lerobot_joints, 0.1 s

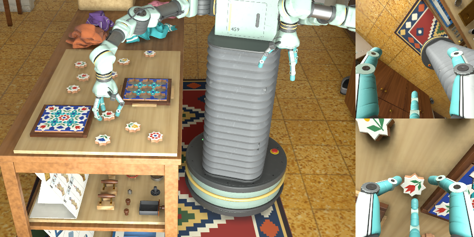R joints 94 35 -117 36 -97 93 -133, 632 -446 35, 0 0 -100, 22 -98 1, 64, tips 0 -40 147, 35 20 146, -34 20 146. L joints 108 43 -85 114 -115 125 -60, 425 190 224, 0 0 -100, 0 -100 0, 142, tips 0 82 147, 71 -41 147, -71 -41 147. Torso joints 267. Base. Camera 2071 231 1018, -81 -22 -54, -27 96 1
{"right_j1.pos": 93.9, "right_j2.pos": 35.5, "right_j3.pos": -116.5, "right_j4.pos": 36.3, "right_j5.pos": -96.5, "right_j6.pos": 93.4, "right_j7.pos": -132.6, "right_grip.pos": 45, "right_thumb_x.pos": 0.0, "right_thumb_y.pos": -39.7, "right_thumb_z.pos": 146.5, "right_index_x.pos": 35.0, "right_index_y.pos": 20.2, "right_index_z.pos": 145.9, "right_middle_x.pos": -34.4, "right_middle_y.pos": 19.8, "right_middle_z.pos": 146.2, "left_j1.pos": 107.9, "left_j2.pos": 42.8, "left_j3.pos": -84.6, "left_j4.pos": 113.7, "left_j5.pos": -114.8, "left_j6.pos": 125.0, "left_j7.pos": -60.4, "left_grip.pos": 100, "left_thumb_x.pos": 0.0, "left_thumb_y.pos": 82.0, "left_thumb_z.pos": 146.6, "left_index_x.pos": 71.1, "left_index_y.pos": -41.0, "left_index_z.pos": 146.5, "left_middle_x.pos": -71.1, "left_middle_y.pos": -41.0, "left_middle_z.pos": 146.5, "t1.pos": 266.6, "forward.pos": 0.0, "left.pos": 0.0, "turn_left.pos": 0.0}

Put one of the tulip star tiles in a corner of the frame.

{"right_j1.pos": 93.5, "right_j2.pos": 35.4, "right_j3.pos": -116.4, "right_j4.pos": 36.1, "right_j5.pos": -96.4, "right_j6.pos": 93.2, "right_j7.pos": -132.7, "right_grip.pos": 39, "right_thumb_x.pos": 0.0, "right_thumb_y.pos": -34.6, "right_thumb_z.pos": 146.5, "right_index_x.pos": 32.2, "right_index_y.pos": 18.8, "right_index_z.pos": 145.9, "right_middle_x.pos": -30.3, "right_middle_y.pos": 17.8, "right_middle_z.pos": 146.2, "left_j1.pos": 107.9, "left_j2.pos": 42.8, "left_j3.pos": -84.6, "left_j4.pos": 113.7, "left_j5.pos": -114.8, "left_j6.pos": 125.0, "left_j7.pos": -60.4, "left_grip.pos": 100, "left_thumb_x.pos": 0.0, "left_thumb_y.pos": 82.0, "left_thumb_z.pos": 146.6, "left_index_x.pos": 71.1, "left_index_y.pos": -41.1, "left_index_z.pos": 146.5, "left_middle_x.pos": -71.1, "left_middle_y.pos": -41.1, "left_middle_z.pos": 146.5, "t1.pos": 266.6, "forward.pos": 0.1, "left.pos": 0.0, "turn_left.pos": 0.0}
